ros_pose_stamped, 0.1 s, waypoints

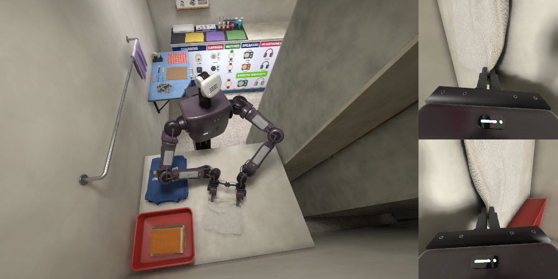R 470 -141 24, 60 -39 -70, 58 -38 72, 5. L 570 15 23, 60 -39 -69, -58 38 -72, 5. Base. Camera 656 -226 1212, -48 20 -85, 40 92 -2
right_pose: {position: {x: 0.4705, y: -0.1413, z: 0.0238}, orientation: {x: 0.808, y: 0.441, z: 0.187, w: 0.343}}
right_gripper: {position: 0.0050}
left_pose: {position: {x: 0.5702, y: 0.0145, z: 0.0234}, orientation: {x: -0.438, y: 0.810, z: -0.343, w: 0.187}}
left_gripper: {position: 0.0049}
base: {forward: 0.0000, left: 0.0000, turn_left: 0.000}

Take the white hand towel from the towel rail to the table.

right_pose: {position: {x: 0.4669, y: -0.1392, z: 0.0231}, orientation: {x: 0.809, y: 0.440, z: 0.187, w: 0.342}}
right_gripper: {position: 0.0000}
left_pose: {position: {x: 0.5667, y: 0.0164, z: 0.0232}, orientation: {x: -0.437, y: 0.810, z: -0.342, w: 0.186}}
left_gripper: {position: 0.0000}
base: {forward: 0.0002, left: 0.0000, turn_left: 0.001}
